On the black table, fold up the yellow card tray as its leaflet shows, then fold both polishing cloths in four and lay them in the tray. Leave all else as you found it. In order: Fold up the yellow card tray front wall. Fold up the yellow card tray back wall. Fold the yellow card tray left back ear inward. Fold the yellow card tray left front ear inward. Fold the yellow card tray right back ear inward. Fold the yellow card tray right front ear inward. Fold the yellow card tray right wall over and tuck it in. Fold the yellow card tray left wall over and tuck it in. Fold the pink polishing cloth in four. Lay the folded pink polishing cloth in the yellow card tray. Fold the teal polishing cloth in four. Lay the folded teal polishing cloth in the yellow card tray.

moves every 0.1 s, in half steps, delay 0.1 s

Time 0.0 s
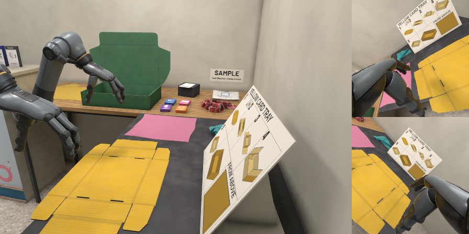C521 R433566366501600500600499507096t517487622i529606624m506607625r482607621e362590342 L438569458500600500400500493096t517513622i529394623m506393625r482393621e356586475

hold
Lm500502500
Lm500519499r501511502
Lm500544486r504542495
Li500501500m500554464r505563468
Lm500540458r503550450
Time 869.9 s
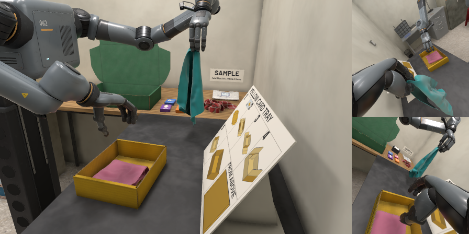C521 R457575419515597519561476576062t517508624i527586625m506586625r484587621e375488349 L520525484500600500519500598000t517457622i524443624m506445623r487448621e465519545

hold
hold
hold
hold
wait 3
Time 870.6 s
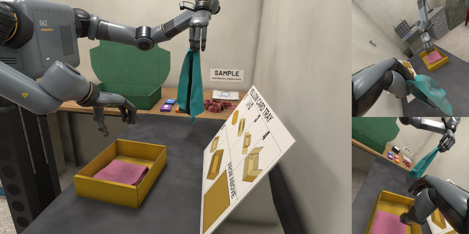C521 R457575419515597519561476576062t517508624i527586625m506586625r484587621e375488349 L520525484500600500519500598000t517457622i524443624m506445623r487448621e465519545

hold
hold
hold
hold
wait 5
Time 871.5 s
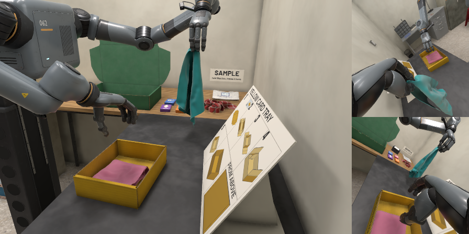C521 R457575419515597519561476576062t517508624i527586625m506586625r484587621e375488349 L520525484500600500519500598000t517457622i524443624m506445623r487448621e465519545

hold
hold
hold
hold
hold
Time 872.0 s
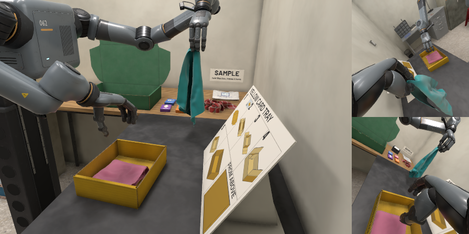C521 R457575419515597519561476576062t517508624i527586625m506586625r484587621e375488349 L520525484500600500519500598000t517457622i524443624m506445623r487448621e465519545

hold
hold
hold
hold
hold
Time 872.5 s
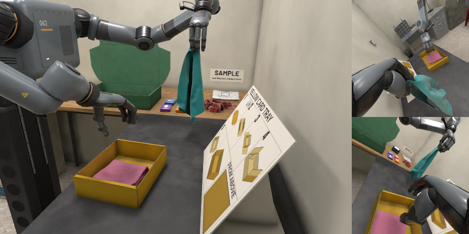C521 R457575419515597519561476576062t517508624i527586625m506586625r484587621e375488349 L520525484500600500519500598000t517457622i524443624m506445623r487448621e465519545

R504496518494494493500t500506500i499494500m500494500r501494500
R510494536488488487500t500511500i499489500m500489500r501489500
R514492544485486484500t500512500i499488500m500488500r501488500
R515492544483486483500t500503500i500499500m500499500r501494500
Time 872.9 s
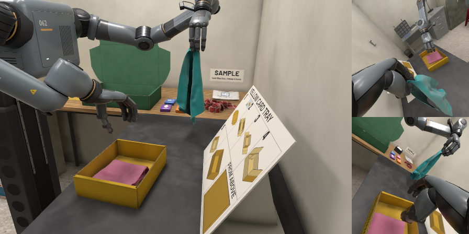C521 R459574424522597513553477581043t517517624i526576625m506576625r485577621e379489349 L520525483500600500519500598000t517457622i524443624m506445623r487448621e465519545

R515492544483486483500t500508499i500496499m500499499r500496500
R515492544485484484500t500502500i500498500m500497500
R515492544485484484500t500501500i500498500m500498500
R516492542484484481500t500507499i500495500m500496500
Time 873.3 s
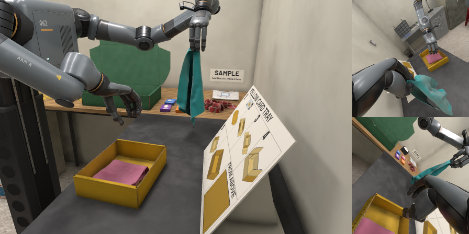C521 R463572434533594505541481589036t517521623i526573625m506574624r485573621e392485351 L520525483500600500519500598000t517457622i524443624m506445623r487448621e465519545

R519492541484484481500t500501500i500499500m500499500
R519494541483484483500t500507499i500496499m500498499
R519494539481486482500t500496500i500502500m500500501
R519494539482486480500t500496501m500500501
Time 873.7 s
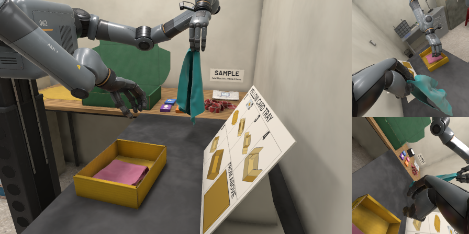C521 R467571442546589497529488595029t517525623i526570624m506573624r485573621e408476359 L520525483500600500519500598000t517457622i524443624m506445623r487448621e465519545

R518496539484484481500
R518496537484484481500
R522498534484484481500
R522498534486484480500e541496533
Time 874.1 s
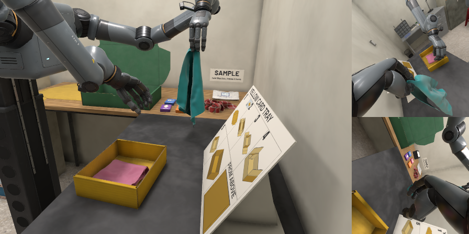C521 R472570449558581493516497599035t517521624i526572624m506573625r485573621e420470369 L520525484500600500519500598000t517457622i524443624m506445623r487448621e465519545

R520498533493484478500e525524507
R519500529500484478500e513546488
R520502527504484478500e509554482
R521502525504484478500e509550486
